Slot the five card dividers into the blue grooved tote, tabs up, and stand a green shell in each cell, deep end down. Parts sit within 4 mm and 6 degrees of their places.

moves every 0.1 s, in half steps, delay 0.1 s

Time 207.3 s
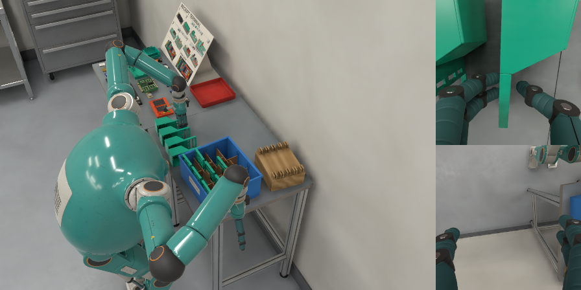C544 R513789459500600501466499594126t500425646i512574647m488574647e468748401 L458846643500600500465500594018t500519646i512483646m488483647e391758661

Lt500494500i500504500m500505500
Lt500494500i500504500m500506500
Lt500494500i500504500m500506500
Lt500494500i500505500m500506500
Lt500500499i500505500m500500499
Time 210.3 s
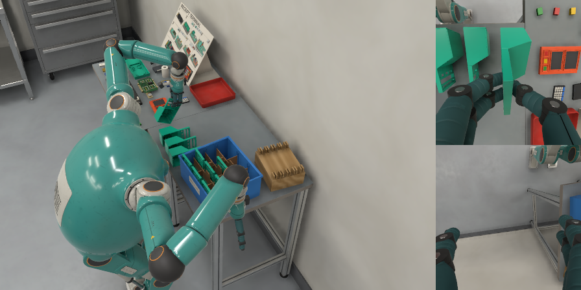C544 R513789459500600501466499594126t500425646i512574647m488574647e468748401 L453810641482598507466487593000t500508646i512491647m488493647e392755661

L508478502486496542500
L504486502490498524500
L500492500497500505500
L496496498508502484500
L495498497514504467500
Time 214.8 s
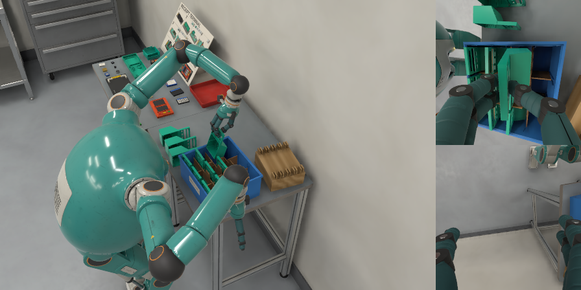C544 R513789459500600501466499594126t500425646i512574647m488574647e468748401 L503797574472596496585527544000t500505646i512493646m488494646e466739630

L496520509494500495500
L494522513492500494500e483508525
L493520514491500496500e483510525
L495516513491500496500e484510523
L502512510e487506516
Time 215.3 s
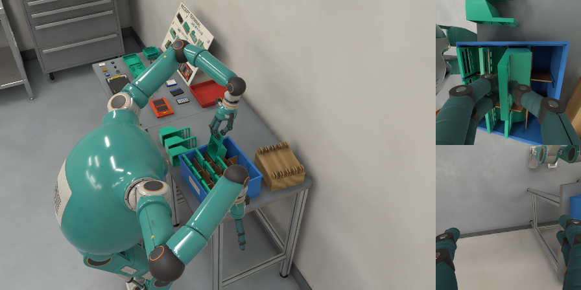C544 R513789459500600501466499594126t500425646i512574647m488574647e468748401 L502802576475596491586527543000t500505646i512493646m488494646e463742635

L503510508497500496500
L496512500502500492500
L486516493507500486500
L477528488512500481500
L475540487513500479500
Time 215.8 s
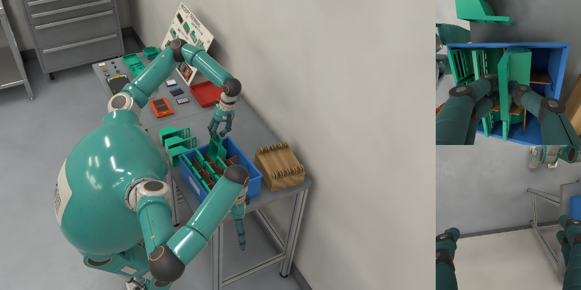C544 R513789459500600501466499594126t500425646i512574647m488574647e468748401 L501806577482598490588521542000t500505646i512493646m488494646e461742638

L477548488512500481500
L480550490511500483500e501496498
L487550494e506502496
L495546497502500496500
L499538502
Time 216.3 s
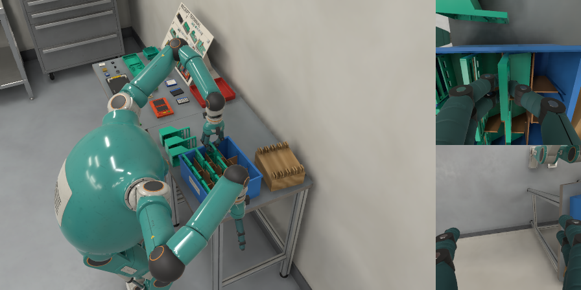C544 R513789459500600501466499594126t500425646i512574647m488574647e468748401 L496818575497600499590503543000t500505646i512493646m488494646e461742638

L500526500
L500514500
L500506500
hold
L500504500t500494497m500507497
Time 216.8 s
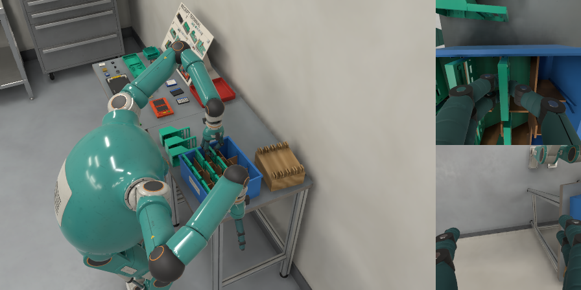C544 R513789459500600501466499594126t500425646i512574647m488574647e468748401 L496824575497600499590503543000t500505646i512493646m488495646e462745639

Lt500493497i500505498
hold
Lt500495498i500504499m500506498
Lt500498499i500501499m500502499
Lt500501500i500499500m500499500
Lt500502500i500498500m500498500
Lt500504500i500496500m500496500
Lt500505500i500495500m500495500
Lt500514499i500487500m500488500
Lt500511500i500491501
Lt500507500i500495501m500493501
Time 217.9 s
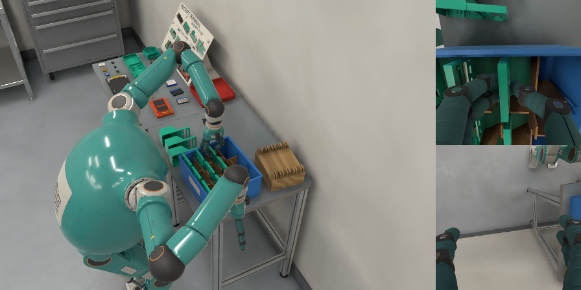C544 R513789459500600501466499594126t500425646i512574647m488574647e468748400 L496825575497600499590503543007t500512646i512487646m488489646e462745639

hold
Li500501500
L500494500
L498486499
L495472497
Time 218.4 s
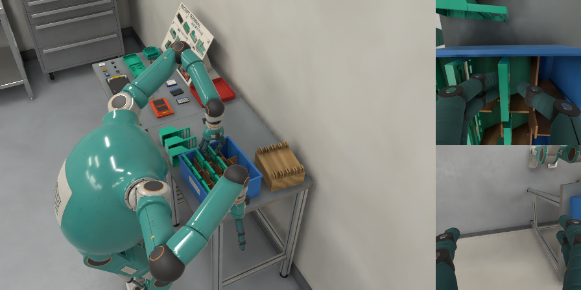C544 R513789459500600501466499594126t500425646i512574647m488574647e468748401 L496824575497600499590503543020t500519646i512482647m488482647e462745639

L493458496
L490446502500496500500
L486446511500486500500e469468509
L476464535500468500500
L462486562502448501500
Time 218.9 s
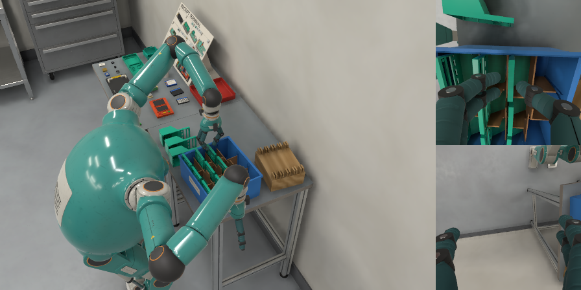C544 R513789459500600501466499594126t500425646i512574647m488574647e468748401 L493812576498600499587502550020t500519646i512482647m488482647e457739640

L452502581503434499500
L450512591503426499500
L449534593503422499500e401520553
L446556594504420502500
L447568592504420502500
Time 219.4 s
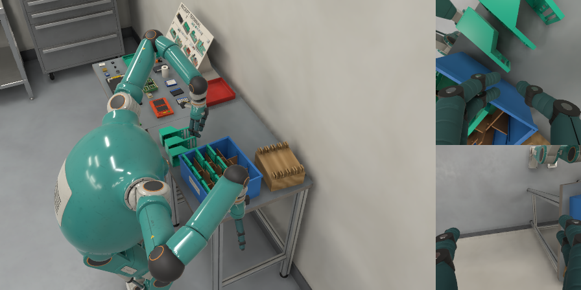C544 R513789459500600501466499594126t500425646i512574647m488574647e468748400 L480816599500600499538501592020t500519646i512482647m488482647e434741654

L447568592504420500500
L448546590504424500500
L452522583502430501500
L467508562502448501500
L478502538502466501500
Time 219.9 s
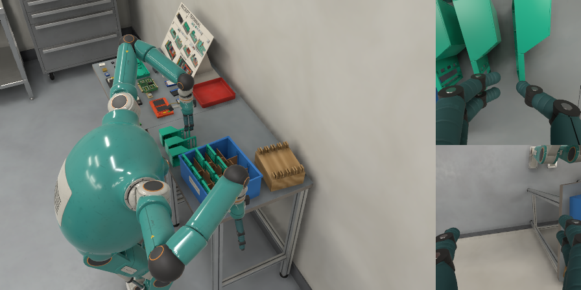C544 R513789459500600501466499594126t500425646i512574647m488574647e468748400 L467828623500600499470501595020t500519646i512482647m488482647e407752662

L491500518502484501500
hold
L500500500502500501500
L500500500
hold
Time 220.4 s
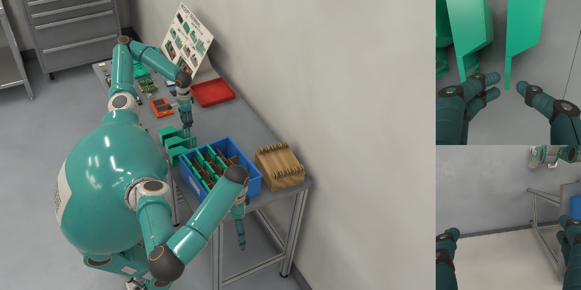C544 R513789459500600501466499594126t500425646i512574647m488574647e468748400 L465829627500600500460500592020t500519646i512482647m488482647e401753662

L500502500
L500516500
L500536500
L499552497
L499562497
L499556502
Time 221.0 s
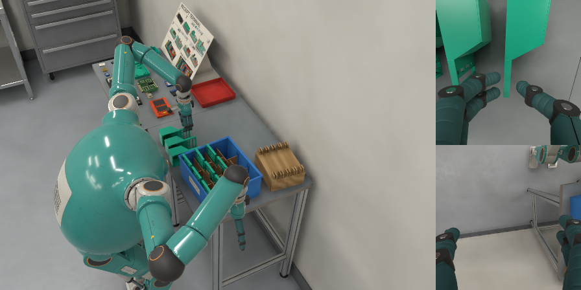C544 R513789459500600501466499594126t500425646i512574647m488574647e468748400 L465836626499600500460500592020t500519646i512482647m488482647e403754662

L498542504499498497500
L499528502
L497518501500500500500
hold
L500502500
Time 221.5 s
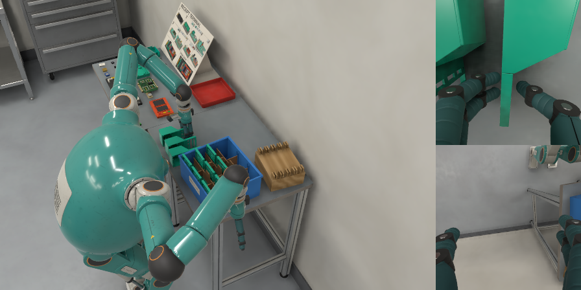C544 R513789459500600501466499594126t500425646i512574647m488574647e468748400 L465846627500600500460500592020t500519646i512482647m488482647e407756663

hold
hold
Lt500495500i500505500m500506500
hold
Lt500495500i500505500m500506500
Lt500495500i500506500m500506500
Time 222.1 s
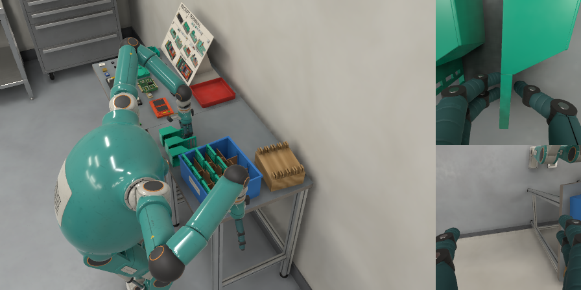C544 R513789459500600501466499594126t500425646i512574647m488574647e468748400 L465846627500600500460500592012t500515646i512485647m488486647e407756663

Lt500495500i500505500m500506500
Lt500495500i500506500m500506500
Lt500495500i500506500m500506500
Lt500500499i500506500m500501499
Lt500499499i500500499m500502498
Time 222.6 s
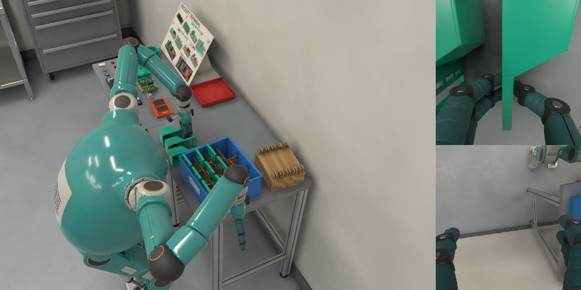C544 R513789459500600501466499594126t500425646i512574647m488574647e468748400 L465846627500600500460500592000t500509646i512493647m488493648e407756663

Lm500501499
L500496500
L500486500
L500470500
L500452500
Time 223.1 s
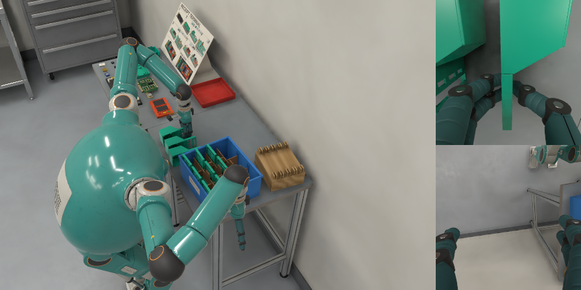C544 R513789459500600501466499594126t500425646i512574647m488574647e468748400 L465844627500600500460500592000t500510645i512492646m488493647e406756663

L500438500
L498434499
L495430497504502502500
L489430495509502504500
L484432492513500506500
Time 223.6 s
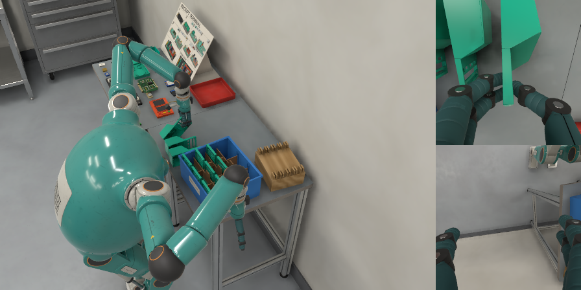C544 R513789459500600501466499594126t500425646i512574647m488574647e468748400 L464827626500600502460498592000t500510645i512492646m488493647e400753662

L481436488513500506500
L485446490511502505500
L489464495506502505500
L495480497503500504500
hold
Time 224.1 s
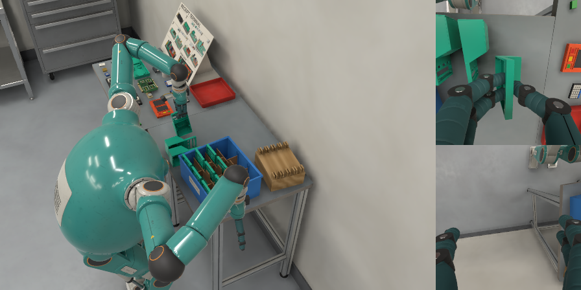C544 R513789459500600501466499594126t500425646i512574647m488574647e468748400 L460813625495599511461488591001t500510645i512491646m488493647e400751661

hold
hold
L500486500t500496498i500503499m500503498
L502468501t500494498i500504499m500505498
L506442496500504500500
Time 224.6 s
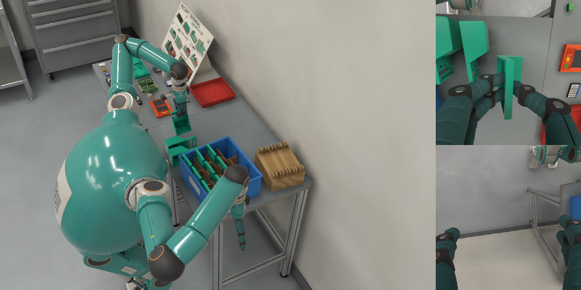C544 R513789459500600501466499594126t500425646i512574647m488574647e468748400 L460810624495599511461488591000t500510645i512492646m488494646e401751661

L512422486502510501500i500504499
L528416467504522500500
L547424447507536499500t500494497i500505498m500505498
L566450426511550501500t500495498m500504498e613442472
L578476412512560499500
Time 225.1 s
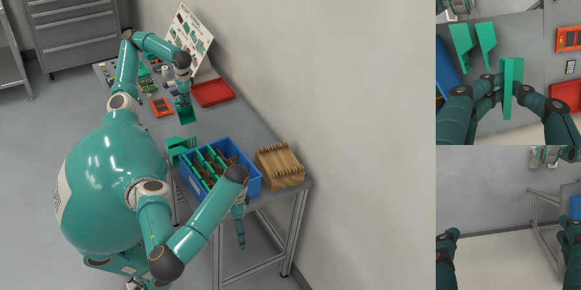C544 R513789459500600501466499594126t500425646i512574647m488574647e468748401 L467791616499599516481484597000t500509645i512492646m488494646e411744659

L582492404513564497500
L582500404512566495500t500494497m500505498
L582502404509566491500t500493497i500505498e604476436
L582502404507566490500t500492497i500506498m500506498e591482434
L582500404508566488500e582490436
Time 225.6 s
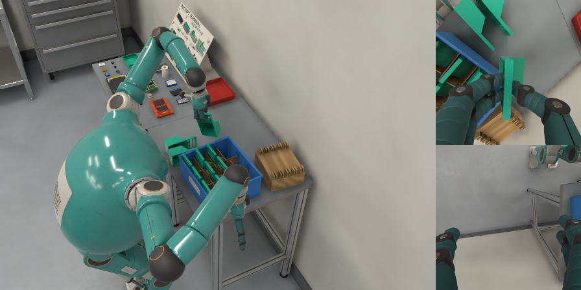C544 R513789459500600501466499594126t500425646i512574647m488574647e468748401 L490789590515596524538472588000t500508645i512492646m488494646e444733645

L581500406506566487500e572498438
L574502416505560489500e557504448
L565500429503550490500e543506459
L546502449500536491500
L528504471499522493500
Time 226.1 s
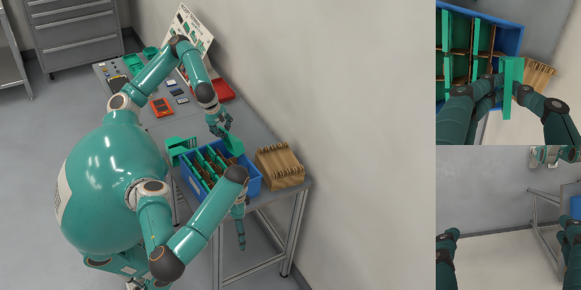C544 R513789459500600501466499594126t500425646i512574647m488574647e468748401 L509789567534592517574462555000t500508645i512492646m488494647e463732629

L513504488500510496500t500494497
L504504497t500495498i500505498m500504498
hold
hold
hold
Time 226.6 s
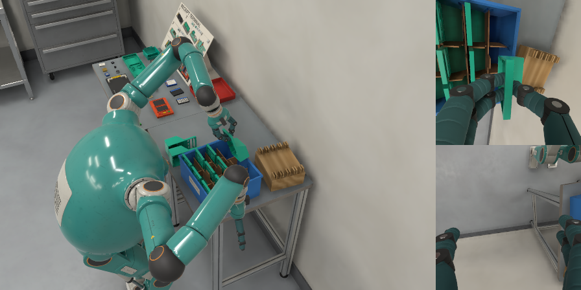C544 R513789459500600501466499594126t500425646i512574647m488574647e468748401 L512790564537592515577460550000t500509645i512493646m488494647e465733627

L500500500500500504500
L499500497502498510500
L500498496504498511500
L500500496504498511500
L499510497
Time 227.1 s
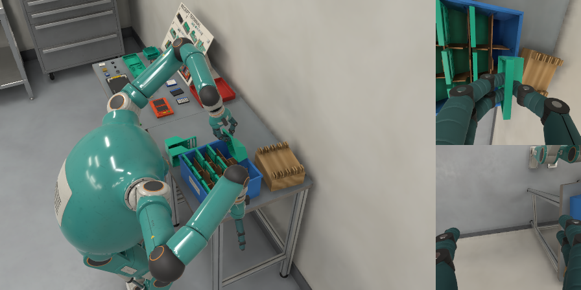C544 R513789459500600501466499594126t500425646i512574647m488574647e468748401 L512790564531593517579465550000t500509645i512493646m488494647e466733625

L500520500
L499526502
L500528500
L496522498
L493514496
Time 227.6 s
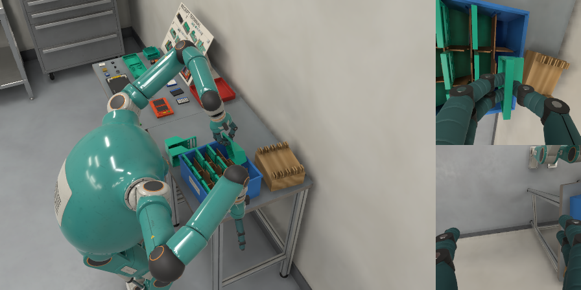C544 R513789459500600501466499594126t500425646i512574647m488574647e468748401 L511796563530594517579466550000t500509645i512493646m488494647e469736625

L496510498498500504500
L505510503496500509500
L515514510491502513500
L521518513488504519500
L521516513489504517500e504520511
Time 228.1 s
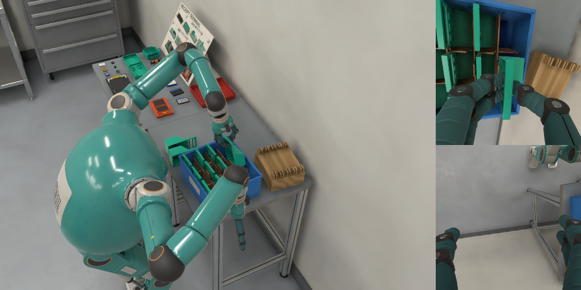C544 R513789459500600501466499594126t500425646i512574647m488574647e468748401 L513800564522597513582474551000t500509645i512493646m488494647e470739626

L517512511491504513500e502510505
L508508511496502509500e500512509
L504508511498500508500e503510504
L505510503504500506500
L509516491508500506500
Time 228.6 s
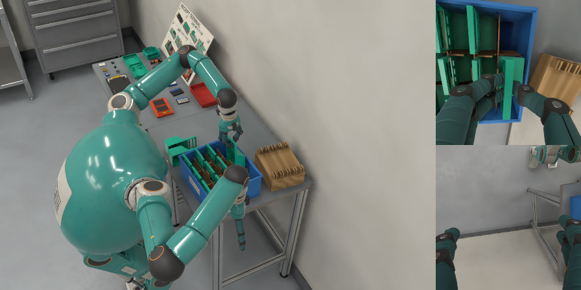C544 R513789459500600501466499594126t500425646i512574647m488574647e468748400 L516803567511599507585486550000t500509645i512493646m488494647e470743628

L513530484512500508500
L514538480512500511500
L513544484511500510500
L508550488510500507500
L504548493
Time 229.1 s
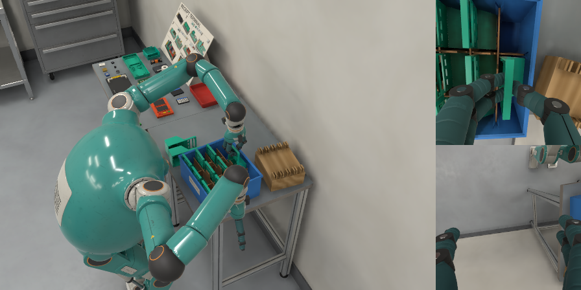C544 R513789459500600501466499594126t500425646i512574647m488574647e468748400 L519812563503598517586488549000t500509645i512493646m488494647e478747619

L502544496
L500536500e507514499
L500526500e503506499
L500514500
L500508500
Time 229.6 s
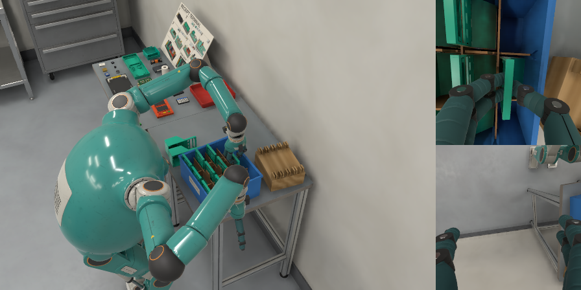C544 R513789459500600501466499594126t500425646i512574647m488574647e468748400 L519822563503598519587488549000t500509645i512493646m488494647e481752617

hold
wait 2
Lt500497499i500502499m500501500
L502500501t500501500i500501500m500500501
Lt500502500i500498500m500498500
L502502501t500503500i500497500m500497500
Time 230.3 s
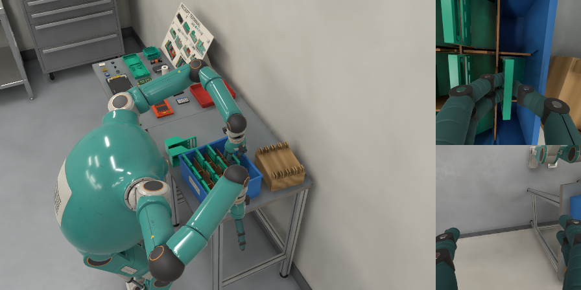C544 R513789459500600501466499594126t500425646i512574647m488574647e468748400 L519823563503598519587488549000t500509646i512492647m488493647e481752617

L496502498t500503500i500496500m500496500
L491498496t500507500i500492500m500490500
L491486496t500507500i500492500m500486501
L491472496i500491501m500484501
L493456496m500487501
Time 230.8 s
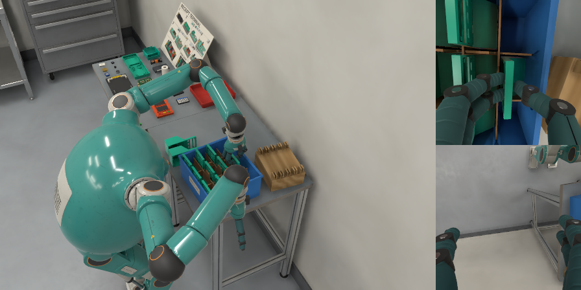C544 R513789459500600501466499594126t500425646i512574647m488574647e468748400 L518822563503598519587488549011t500516646i512486646m488489645e480752617

L494446499500498500500i500498500m500498500
L486450511500488500500m500502500
L475462528497476501500i500501500m500504500
L454480551495456502500e461482556
L437494571494438499500e442480576
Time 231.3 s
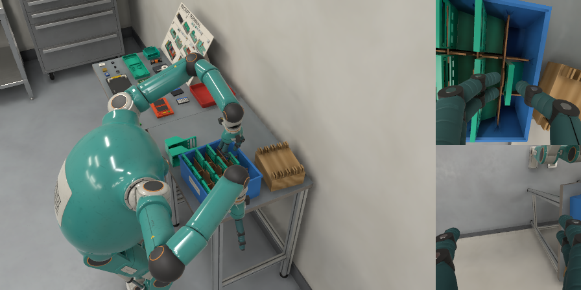C544 R513789458500600501466499594126t500425646i512574647m488574647e468748400 L514810565501598518582489556020t500519646i512482647m488481646e477746620

L427500582492428498500
L423500587492424498500
L421502586493422496500
L421508586493422496500e390500581
L421526586496422496500
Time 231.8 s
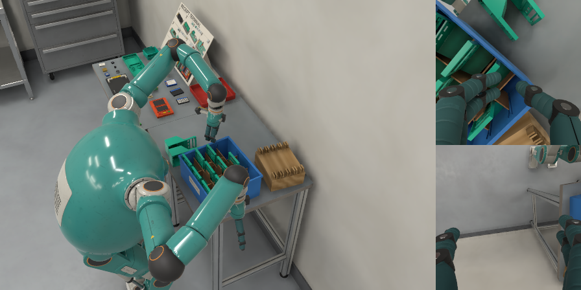C544 R513789459500600501466499594126t500425646i512574647m488574647e468748400 L495809586496600508530494595019t500519646i512482647m488482646e455744644

L424546585496424494500
L429568579496430494500
L437578567498440495500
L458564544499458497500
L479540523501478498500
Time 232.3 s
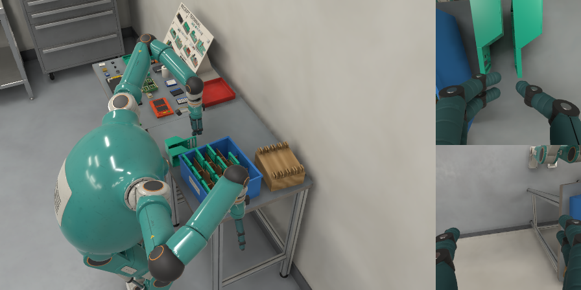C544 R513789459500600501466499594126t500425646i512574647m488574647e468748400 L476823608499600500464500593019t500519646i512483647m488482646e424750660

L494518508501492498500
hold
L500500500
hold
L500504500
L501518498
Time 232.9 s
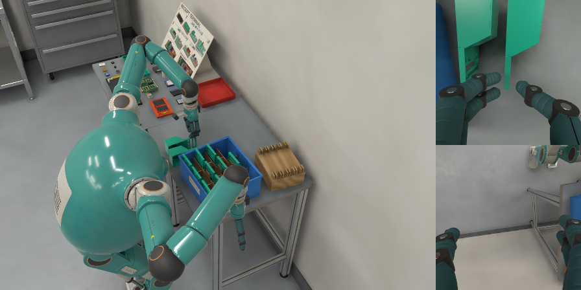C544 R513789459500600501466499594126t500425646i512574647m488574647e468748400 L473829611500600500455500589019t500519646i512483647m488482646e420752662

L499534497
L498552499
L500560500e523514498
L500556500
L499542502
